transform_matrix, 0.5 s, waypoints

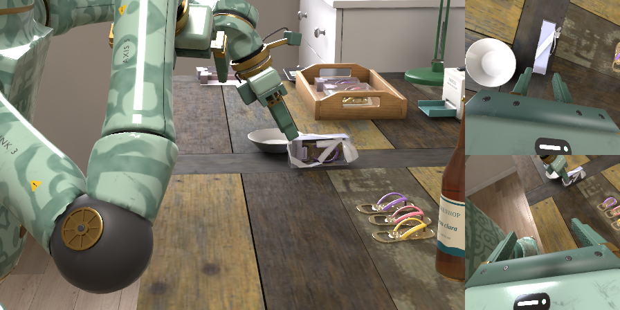R 399 -101 1002, 11 76 -64, 98 -19 -5, 110. L 582 210 831, 46 6 -89, 12 -99 0, 42. Camera 423 -1090 1196, 5 95 -30, 100 -5 -1
right matrix: 0.157 0.981 0.111 0.399 0.620 -0.186 0.763 -0.101 0.769 -0.051 -0.637 1.002; gripper: 0.110
left matrix: 0.879 0.122 0.460 0.582 0.107 -0.993 0.057 0.210 0.464 -0.001 -0.886 0.831; gripper: 0.042

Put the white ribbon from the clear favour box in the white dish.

right matrix: 0.157 0.981 0.111 0.398 0.620 -0.185 0.762 -0.100 0.769 -0.051 -0.638 1.001
left matrix: 0.879 0.120 0.462 0.590 0.106 -0.993 0.056 0.216 0.465 -0.001 -0.885 0.816
